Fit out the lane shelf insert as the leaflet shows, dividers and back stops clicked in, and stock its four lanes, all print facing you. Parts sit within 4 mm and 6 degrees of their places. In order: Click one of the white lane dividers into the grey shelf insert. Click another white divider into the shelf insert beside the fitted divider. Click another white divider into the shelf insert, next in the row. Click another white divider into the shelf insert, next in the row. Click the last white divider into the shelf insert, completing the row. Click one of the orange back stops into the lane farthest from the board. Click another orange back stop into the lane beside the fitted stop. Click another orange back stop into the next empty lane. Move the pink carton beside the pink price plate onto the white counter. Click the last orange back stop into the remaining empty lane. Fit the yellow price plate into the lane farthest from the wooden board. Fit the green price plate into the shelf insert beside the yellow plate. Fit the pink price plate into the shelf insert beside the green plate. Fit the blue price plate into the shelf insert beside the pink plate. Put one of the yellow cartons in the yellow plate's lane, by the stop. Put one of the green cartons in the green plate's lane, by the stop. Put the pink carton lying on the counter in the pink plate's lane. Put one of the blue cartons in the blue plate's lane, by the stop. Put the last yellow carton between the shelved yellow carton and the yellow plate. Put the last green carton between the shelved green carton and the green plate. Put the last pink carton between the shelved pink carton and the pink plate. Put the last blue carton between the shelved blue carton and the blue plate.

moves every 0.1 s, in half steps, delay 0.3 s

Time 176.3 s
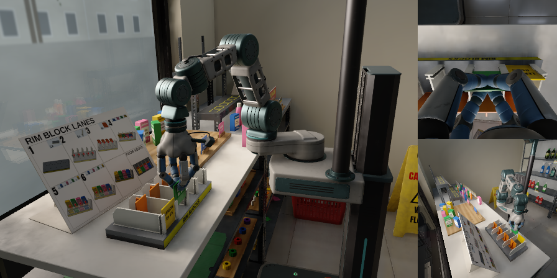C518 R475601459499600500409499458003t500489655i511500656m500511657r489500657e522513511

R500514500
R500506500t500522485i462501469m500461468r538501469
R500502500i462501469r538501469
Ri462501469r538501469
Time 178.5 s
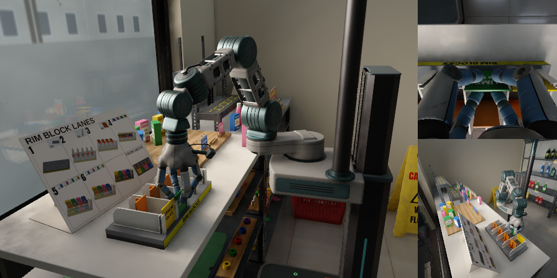C518 R475608459499600500409499458026t500478658i523500658m500523658r477500657e521515509

R506440525
R511444551
R515454578
R517462596
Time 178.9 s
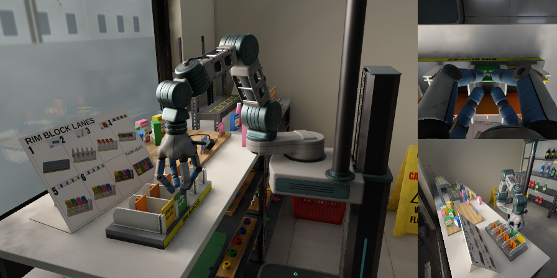C518 R475600460499600499409499458026t500478658i523500658m500523657r477500657e523513511

R521472602
R522480607
R522484609
R520488608
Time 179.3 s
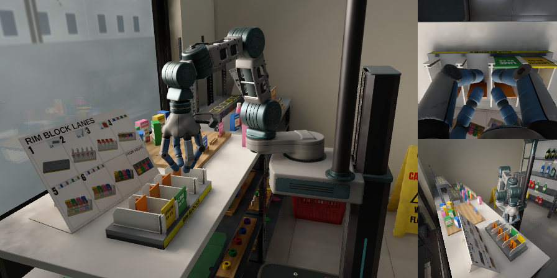C518 R478590475498600499409498458026t500478658i523500658m500523657r477500657e529508524

R520490606
R520490606
R520490608
R520490608
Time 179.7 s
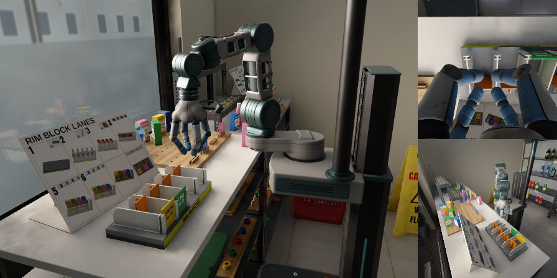C518 R482587495498600499409498458026t500478658i523500658m500523657r477500657e539505541

R522492607
R520494606e544502548
R520494608
R520494608
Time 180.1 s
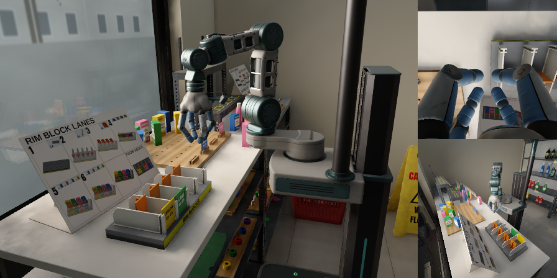C518 R487584521499600499409498458026t500478658i523500658m500523657r477500657e550505555

R520496606
R518498606
R518500608
R520500608
